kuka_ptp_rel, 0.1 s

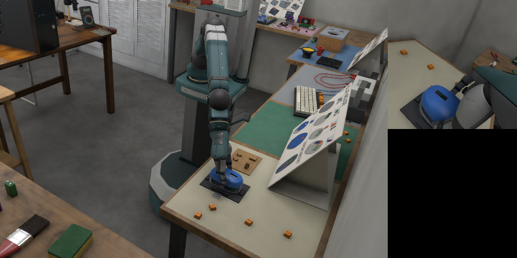R joints -32 44 73 19 28, 672 417 50, -1 33 -94, 98 17 5, 38, tips 16 10 125, 15 82 126, 7 44 67. Torso joints 517. Base. Camera 1452 663 720, -76 -37 -54, -48 87 8

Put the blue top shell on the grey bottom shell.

PTP_REL {A1 -0.03, A2 0.18, A3 0.10, A4 -0.25, A5 0.01}
GRIP(23.5)
